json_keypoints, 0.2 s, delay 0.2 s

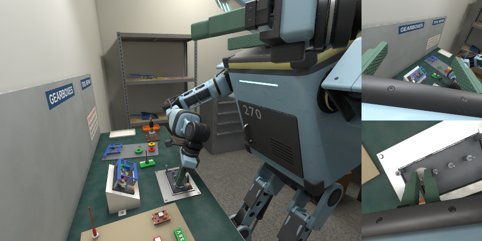R 392 -87 35, 34 -8 -94, -21 -98 1, 10. L 403 201 499, 56 -83 -7, -83 -55 -6, 110. Base. Camera 560 470 460, -30 -91 -30, -95 32 -2
{"right": {"points": [351.1, -77.2, 147.1, 394.8, -72.1, 34.5, 388.4, -101.6, 34.7]}, "left": {"points": [336.1, 300.8, 507.3, 348.9, 165.5, 495.4, 456.9, 237.5, 502.8]}, "base": [0.0, 0.0, 0.000]}

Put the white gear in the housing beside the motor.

{"right": {"points": [350.5, -77.5, 146.9, 394.9, -69.4, 34.2, 387.1, -104.8, 34.5]}, "left": {"points": [335.9, 300.9, 507.3, 348.7, 165.5, 495.4, 456.7, 237.5, 502.8]}, "base": [0.1, 0.1, 0.000]}
